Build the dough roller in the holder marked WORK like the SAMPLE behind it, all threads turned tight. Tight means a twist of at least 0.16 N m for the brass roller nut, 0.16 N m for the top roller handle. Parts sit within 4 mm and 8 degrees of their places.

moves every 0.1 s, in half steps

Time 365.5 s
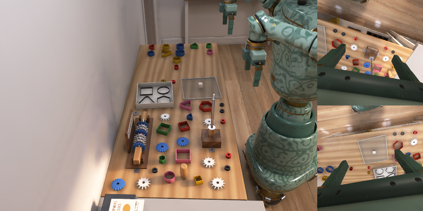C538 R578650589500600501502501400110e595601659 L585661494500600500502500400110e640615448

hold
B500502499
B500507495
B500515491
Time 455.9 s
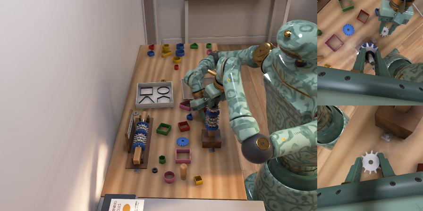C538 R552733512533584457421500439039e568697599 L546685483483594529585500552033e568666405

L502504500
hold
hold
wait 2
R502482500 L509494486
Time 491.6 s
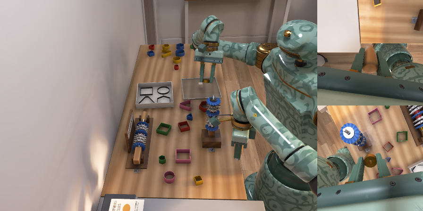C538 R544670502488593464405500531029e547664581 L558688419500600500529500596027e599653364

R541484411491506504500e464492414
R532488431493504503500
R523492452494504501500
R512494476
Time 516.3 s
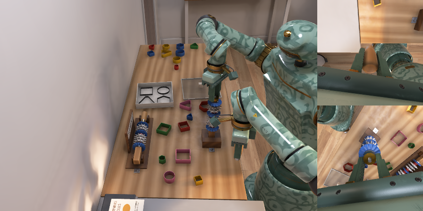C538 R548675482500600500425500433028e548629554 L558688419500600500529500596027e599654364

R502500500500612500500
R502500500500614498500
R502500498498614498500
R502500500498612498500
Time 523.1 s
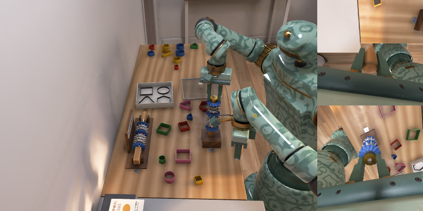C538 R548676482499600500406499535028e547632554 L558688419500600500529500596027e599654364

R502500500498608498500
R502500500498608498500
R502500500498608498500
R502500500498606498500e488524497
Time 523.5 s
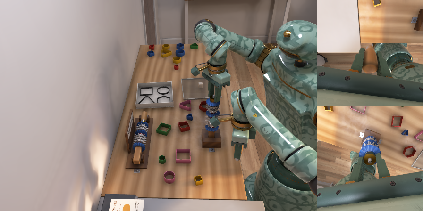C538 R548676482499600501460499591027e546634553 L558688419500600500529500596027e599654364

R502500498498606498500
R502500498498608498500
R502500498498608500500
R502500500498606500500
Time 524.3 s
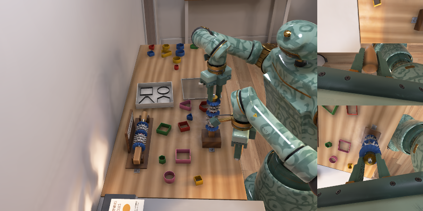C538 R548676482499600500592500540027e542642551 L558688419500600500529500596027e599654364

R502500500498600498500
R502500500500564500500
R502500500500526500500
hold
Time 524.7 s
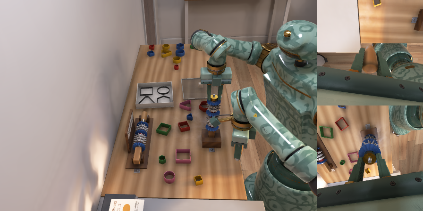C538 R548676482499600500600501494029e542644550 L558688419500600500529500596027e599654364

R502500500
R502500500500504500516 L502498502
L500492516501504504500
R502496500500500500500 L498482534502508509500
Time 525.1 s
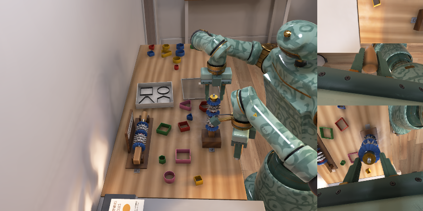C538 R548676482499600500600501493045e542644550 L558687421499600501530500595027e598653364

R502486500500494500500 L495474556504514511500
R502476500500486500500 L494466572507518516500
R502464500500476500500 L493460587508522518500
R501452506500470500516 L491458592510524519500
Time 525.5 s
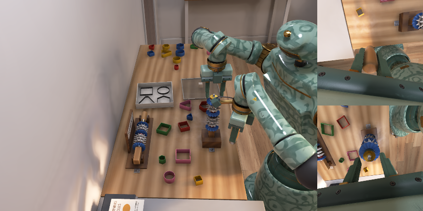C538 R548671482500600500600500503045e543640550 L556681435488599505542500591027e591650371

R494446527500470500500 L492456599510524519500
R486450552500474500500 L492456599512524519500
R480474580498490500500 L492454599514524520500
R474498597500508500500 L492456597514524518500
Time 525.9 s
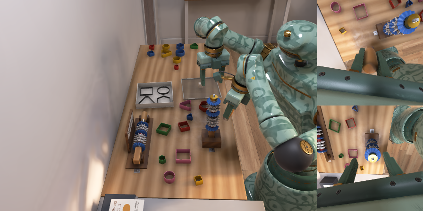C538 R545662492500600500598500519061e547633560 L554671456477596516557500582027e581647383

R472512606500518500500 L494460591513522515500
R471512608500520500500 L496464579511518513500
R472512606502520500500 L496472561510514510500e474510543
R472512604502518500500 L499480543508510508500
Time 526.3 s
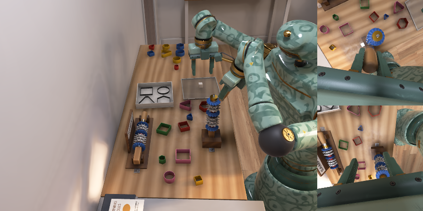C538 R539665515500600499600500506061e553637581 L553664473471592527568500573027e574647395

R474512599502518500500 L499490522505506505500
R477510591502516500500
R482508570502512500500
R487506548502510500500
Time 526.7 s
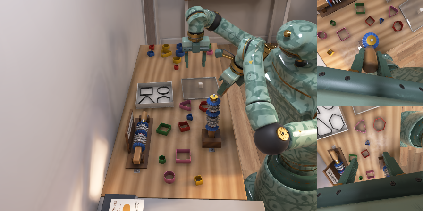C538 R534667533500600500600500495061e561641595 L552662476469590530570500571027e573648397

R492502525
hold
hold
hold
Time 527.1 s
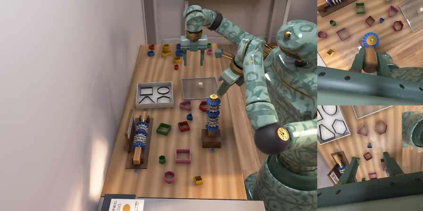C538 R533668537500600500600500493061e563641596 L552662476469590530570500571027e573648397

L500498502
L497498505
L496500509
L494500509
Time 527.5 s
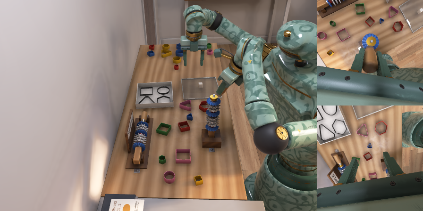C538 R533668537500600501600500493061e563641596 L552663477469590530570500571027e573648398

L494500509
L496500509
L496500509
L494500509
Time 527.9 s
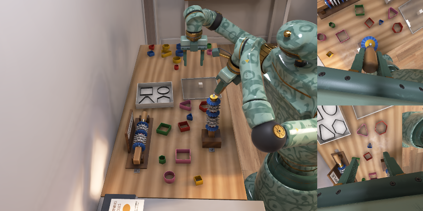C538 R532668537500600501600500493061e562641596 L550663479469590530570500571027e572648400

L492500508
L494502507
L497504505
L500504502
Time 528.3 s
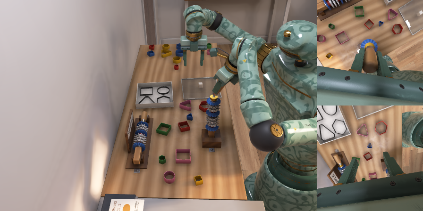C538 R532668537500600501600500493061e562641596 L549664480469590530570500571027e571649401

L500504500
L500506500
L502506500
L502506500
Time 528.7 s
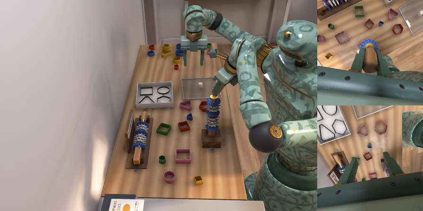C538 R532668537500600501600500493061e562641596 L548665480469590530570500571027e571650401

L502506500
L502506500
L502498500
hold
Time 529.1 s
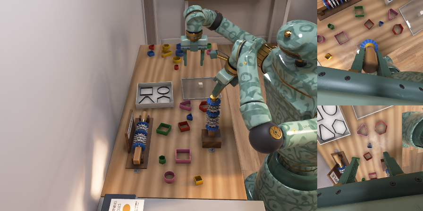C538 R533668537500600501600500493061e562641596 L549665480469590530570500571027e571650401

hold
hold
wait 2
L498498500
L496498501
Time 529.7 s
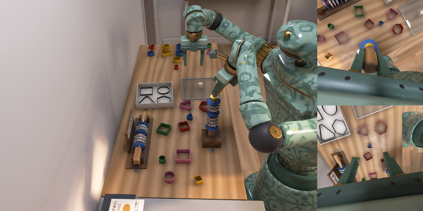C538 R532668537500600500600500493061e562641596 L548665480469590530570500571027e571650401

L495498505
L494498507497500497500
L494498507489500487500
L497498505478500479500
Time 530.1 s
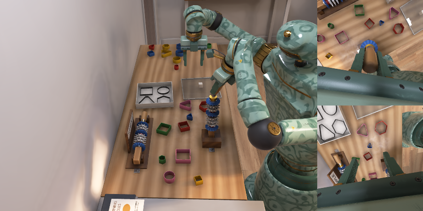C538 R533668537500600501600500493061e562641596 L547665481473593527570500571027e570648404

L497498505473500475500
L497498505473500473500
L497498505473500473500
L497500503475500476500
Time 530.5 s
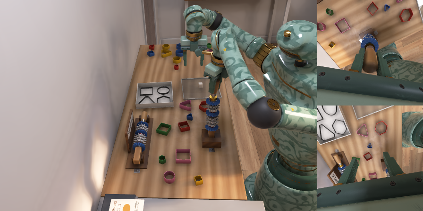C538 R532668537500600501600500493061e562641596 L546665482493599507570500571027e571637415

L502502502483500484500
L504502499
L503504497
L503504497
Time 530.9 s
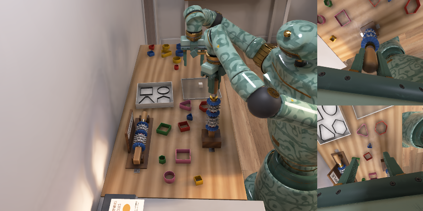C538 R533668537500600501600500493061e562641596 L546666482500600500570500571027e572634419

L502502500
hold
hold
hold
hold
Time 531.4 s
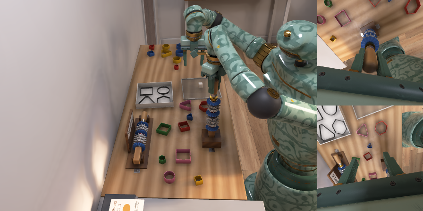C538 R533668537500600501600500493061e562641596 L546666482500600500570500571027e572634419

L500504500500506500500
L500504500500544500500
L500504500500584500500e491516502
L500504500500604500500e496506499
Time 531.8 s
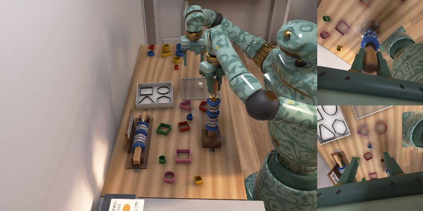C538 R533668537500600500600500493061e563641596 L546666482500600500592500538027e571636420

L502504500500608500500e496512499
L500504498502608500500e491518502
L500504500502602500500
L500504500500564500500
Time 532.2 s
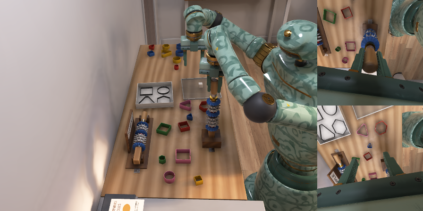C538 R533668537500600501600500493061e563641596 L546666482500600500594500467027e570638420

L500504500500526500511e498504502
L498502498
L497498497500494500500
L500494498500456500500
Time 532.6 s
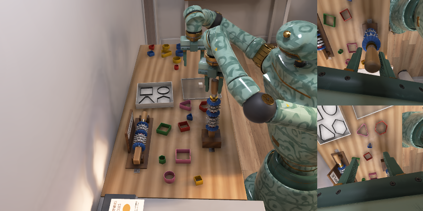C538 R532668537500600501600500493061e562641596 L545667482500600500594499467038e570639420

L502496500500416500500
L502498500500396500500
L500500500500394500500
L500500500498394500500
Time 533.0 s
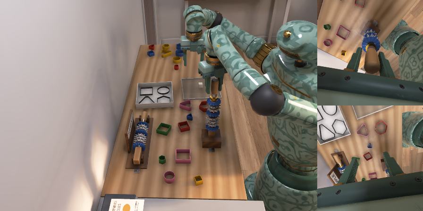C538 R532668537500600501600500493061e562641596 L546667482501600500592500540038e573631419

L500498500498394500500e529452498
L502498500498394502500
L502498498500394502500e519472498
L502500498500394500500e502496498
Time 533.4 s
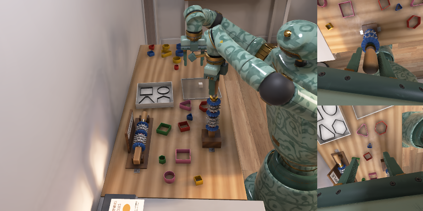C538 R533668537500600500600500493061e562641596 L546666482500600500536500593038e579622419

L500500498500394500500e498502500
L500498500498394500500e500500502
L502498500498394500500e500500502
L502498500498394500500e500500502
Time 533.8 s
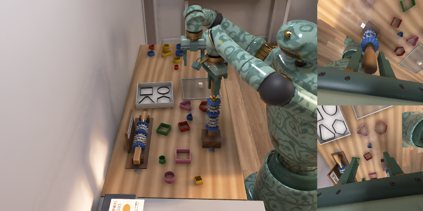C538 R533668537500600500600500493061e563641596 L546666482501600500460500592038e579622419

L502500500498394502500e500500502
L502498500498392502500e500500500
L502500500500394500500e500500500
L500500500500392500500
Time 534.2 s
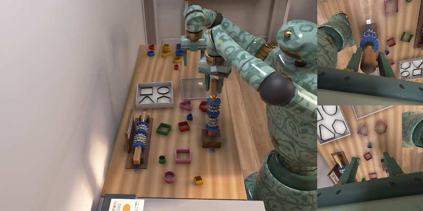C538 R533668537500600500600500493061e562641596 L546667482500600500407500536038e579622419

L500500500498392500500
L502498500498394500500
L502498500500394500500
L502498498500392500500
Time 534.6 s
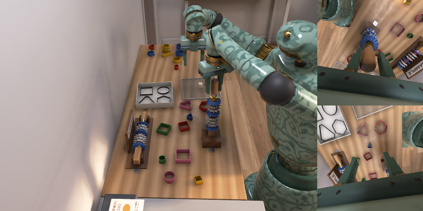C538 R532668537500600500600500493061e562641596 L546666482500600500409500459038e579622419

L502498498498394500500
L500500500498394500500
L500500500498392500500
L502498500500394502500
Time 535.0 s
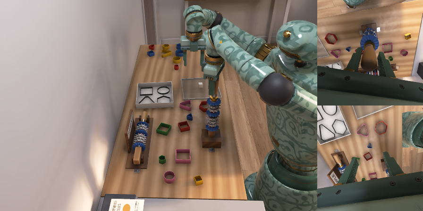C538 R532668537500600500600500493061e562641596 L546666482501600500465500406038e579622419

L502498500500402502500
L502498500500436500500
hold
L500500500500496500500
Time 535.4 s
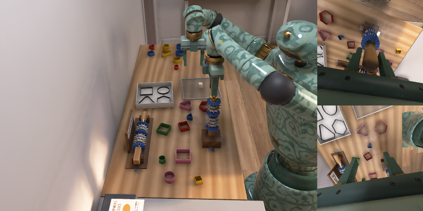C538 R532668537500600501600500493061e562641596 L545666482500600500502500400038e579621419

hold
L502498500500508500485e494508499
L502500498500546500500e482526496
L502500498500586500500
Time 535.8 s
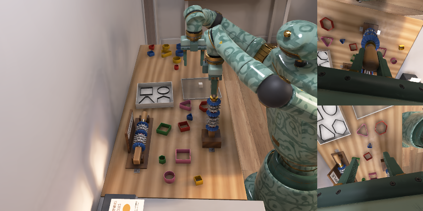C538 R533668537500600500600500493061e562641596 L546666482500600500480500402027e578624419

L502500498500604500500
L502500500500610500500
L502500500500610500493
L500500500500610500504
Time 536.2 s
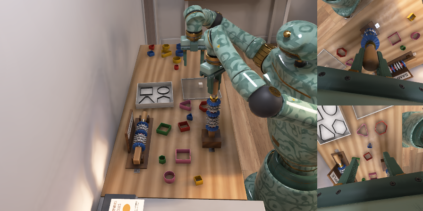C538 R533668537500600500600500493061e562641596 L546666482500600500416500446027e573632419

L500500498500608500500e488522506
L500500498500608500500e497504503
L502500498500608500500e502496498
L502500500500608500500e499502504
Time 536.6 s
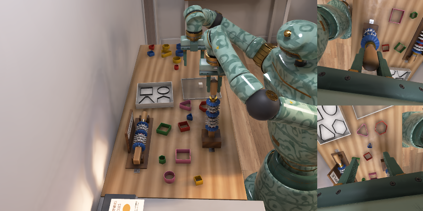C538 R533668537500600500600500493061e563641596 L546666482500600500403500522027e571635419

L502500500500608500500e501496504
L500500500500608500500e502498498
L500500498500608500500e500502500
L502500498500608500500e500502500
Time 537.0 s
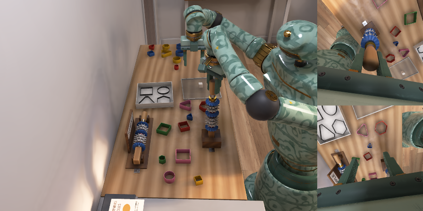C538 R533668537500600500600500493061e562641596 L545666482500600500448500585027e571636419

L502500498500610500500e502496500
L502500500500608500500e502498498
L502500500500608500500e499502504
L500500500500608500500e504494501
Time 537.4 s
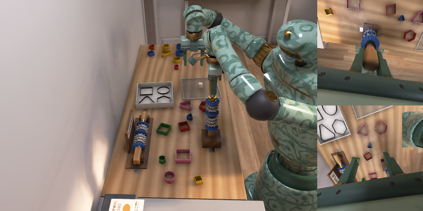C538 R532668537500600500600500493061e563641596 L546666482500600500525500597027e571636419

L500500498500610500500e502496498
L500500498500610500500e500502498
L502500498500608500500e499500504
L502500500500608502500e499500504
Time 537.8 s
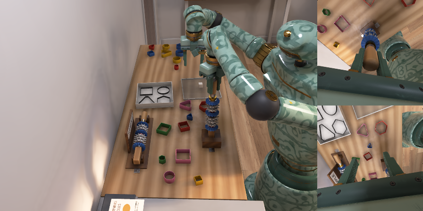C538 R533668537500600500600500493061e562641596 L546666482500600500587500550027e571635419

L502500500500610500500e496504501
L500500500500602500500
L500500498500564500500
L502500498500516500511
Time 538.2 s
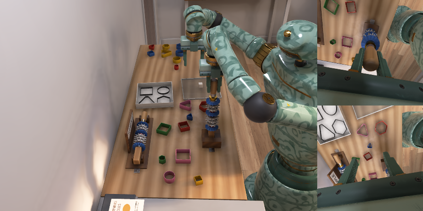C538 R532668537500600500600500493061e562641596 L546667482501600500600499494027e570638420

L502500500500460500500
L502500500498416500500
L500498500498394500500
L500498500498390502500
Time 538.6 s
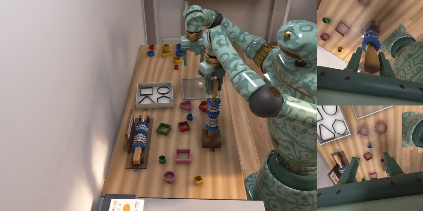C538 R533668537500600500600500493061e563641596 L546667482501600500585500552038e573632419

L502498500498392502500
L502498500500392500500e531448501
L502498500500392500500e526458502
L500498498500392502500e514478501
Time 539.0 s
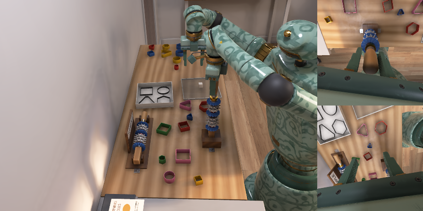C538 R533668537500600500600500493061e563641596 L546667482500600500522500598038e578622419

L500500500498392500500e506494501
L500500500500392500500e500500500
L502498500498392500500e498504498
L502498498498392500500e498502500
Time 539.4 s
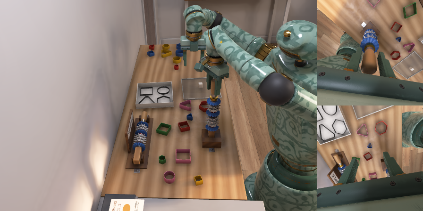C538 R533668537500600500600500493061e562641596 L546667482501600500445500584038e579622419

L502498500498392500500e500502498
L502500500498392502500e500500502
L502500500498392502500e500500502
L502498500500392500500e500500498
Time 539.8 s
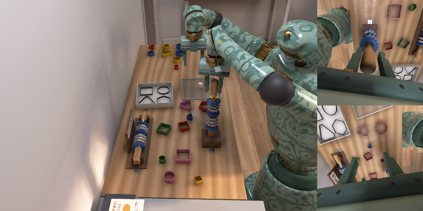C538 R532668537500600500600500493061e562641596 L546667482500600499402500520038e579622419

L502498500500392500500e500500498
L500500500500392500500e500500500
L502500500498392500500e500502498
L502498498498392500500e500500500
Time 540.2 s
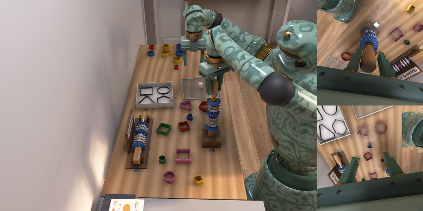C538 R532668537500600500600500493061e562641596 L546667482500600500417500444038e579622419

L502498500500392500500e500500498
L500498500500392500500e500500500
L500500500498390500500e500502498
L502500500498390500500e500500500
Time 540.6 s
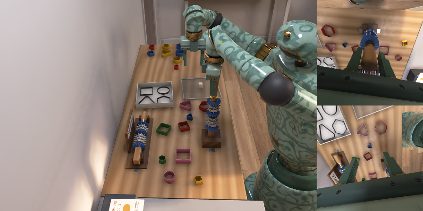C538 R532668537500600501600500493061e562641596 L545667482500600500483500401038e579622419

L502498500498392500500e502500500
L502498498500400500500e500498502
L500500500500436502500
L500500500500476502500e498502500
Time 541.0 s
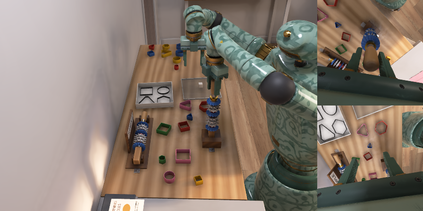C538 R532668537500600501600500493061e562641596 L545667482500600500540500409038e579621419

L502498500500496500500
hold
L502498500500508500485
L502500500500546500500
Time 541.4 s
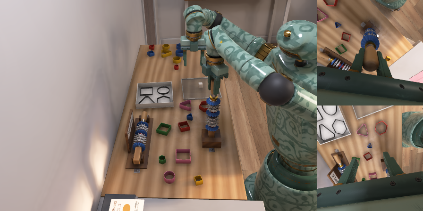C538 R532668537500600501600500493061e562641596 L546667482500600500535500406027e579622419

L502500500500586500494
L502500498502604500500
L502498498502608498500e473546500
L502498498500610498500
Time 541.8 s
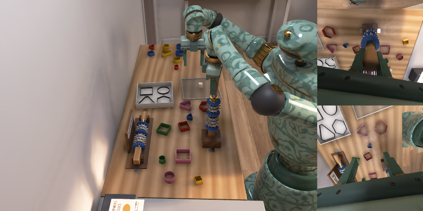C538 R532668537500600500600500493061e563641596 L546667482500600500461500408027e574630418

L502498500500610500500
L502498500500608500500e491522504
L502498500500608500500e499502504
L502498498500608500500e502496500
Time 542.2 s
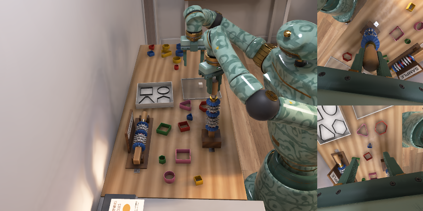C538 R532668537500600500600500493061e563641596 L546667482500600500407500464027e571635419

L502498498500608500500e502496500
L502500498500608500500e500500502
L502500500500610500500e501496504
L502500500500610500500e502496502
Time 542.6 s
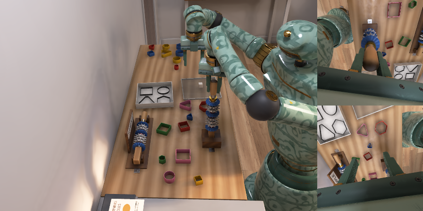C538 R533668537500600500600500493061e562641596 L546667482500600500409500542027e571635419

L500500498500608500500e499500504
L500500498500608500500e500502502
L500500498500608500500e500502502
L502500500500610502500e502498502
